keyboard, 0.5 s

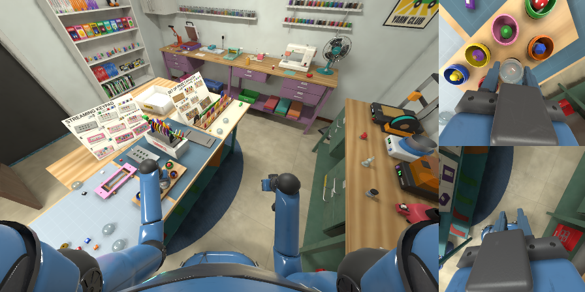R 233 664 324, 0 91 41, 100 0 1, 25. L -312 751 388, -5 98 19, 97 0 22, 50. Base. Head 0 49. Camera 1630, 0 75 66, 100 0 0

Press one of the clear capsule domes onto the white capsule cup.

L> r8 x6
